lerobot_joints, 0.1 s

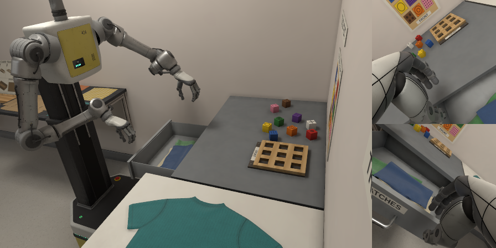R joints -8 22 -70 117 -45 -78 73, 323 -45 811, 17 0 -99, 99 0 17, 38, tips 14 23 134, 25 77 135, 7 78 135, -11 78 131. L joints 30 45 -49 124 19 -85 65, 580 195 962, 0 0 -100, -100 1 0, 48, tips 13 -19 134, 25 -83 135, 7 -83 135, -12 -83 131. Torso joints 833. Base. Camera 1180 -1021 1528, -41 78 -47, 91 41 -11
{"right_j1.pos": -8.4, "right_j2.pos": 21.8, "right_j3.pos": -70.5, "right_j4.pos": 117.4, "right_j5.pos": -44.7, "right_j6.pos": -78.1, "right_j7.pos": 72.7, "right_grip.pos": 36, "right_thumb_x.pos": 14.1, "right_thumb_y.pos": 23.5, "right_thumb_z.pos": 134.1, "right_index_x.pos": 24.6, "right_index_y.pos": 77.2, "right_index_z.pos": 135.1, "right_middle_x.pos": 6.7, "right_middle_y.pos": 77.6, "right_middle_z.pos": 135.2, "right_ring_x.pos": -11.3, "right_ring_y.pos": 77.8, "right_ring_z.pos": 131.3, "left_j1.pos": 30.0, "left_j2.pos": 45.4, "left_j3.pos": -49.0, "left_j4.pos": 123.5, "left_j5.pos": 19.4, "left_j6.pos": -84.9, "left_j7.pos": 65.3, "left_grip.pos": 46, "left_thumb_x.pos": 13.3, "left_thumb_y.pos": -18.6, "left_thumb_z.pos": 134.0, "left_index_x.pos": 25.3, "left_index_y.pos": -83.0, "left_index_z.pos": 135.1, "left_middle_x.pos": 6.8, "left_middle_y.pos": -82.7, "left_middle_z.pos": 135.3, "left_ring_x.pos": -11.5, "left_ring_y.pos": -83.4, "left_ring_z.pos": 131.0, "t1.pos": 833.2, "forward.pos": 0.0, "left.pos": 0.0, "turn_left.pos": 0.0}

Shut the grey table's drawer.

{"right_j1.pos": -8.4, "right_j2.pos": 21.8, "right_j3.pos": -70.5, "right_j4.pos": 117.6, "right_j5.pos": -44.7, "right_j6.pos": -78.2, "right_j7.pos": 72.6, "right_grip.pos": 37, "right_thumb_x.pos": 14.2, "right_thumb_y.pos": 23.8, "right_thumb_z.pos": 134.1, "right_index_x.pos": 24.6, "right_index_y.pos": 77.7, "right_index_z.pos": 135.5, "right_middle_x.pos": 6.8, "right_middle_y.pos": 77.1, "right_middle_z.pos": 135.1, "right_ring_x.pos": -11.2, "right_ring_y.pos": 78.0, "right_ring_z.pos": 131.5, "left_j1.pos": 30.0, "left_j2.pos": 45.3, "left_j3.pos": -48.9, "left_j4.pos": 123.6, "left_j5.pos": 19.4, "left_j6.pos": -85.1, "left_j7.pos": 65.2, "left_grip.pos": 46, "left_thumb_x.pos": 13.3, "left_thumb_y.pos": -18.1, "left_thumb_z.pos": 133.8, "left_index_x.pos": 25.3, "left_index_y.pos": -83.1, "left_index_z.pos": 135.1, "left_middle_x.pos": 6.8, "left_middle_y.pos": -82.8, "left_middle_z.pos": 135.3, "left_ring_x.pos": -11.5, "left_ring_y.pos": -83.6, "left_ring_z.pos": 131.7, "t1.pos": 809.3, "forward.pos": 0.0, "left.pos": 0.0, "turn_left.pos": 0.0}
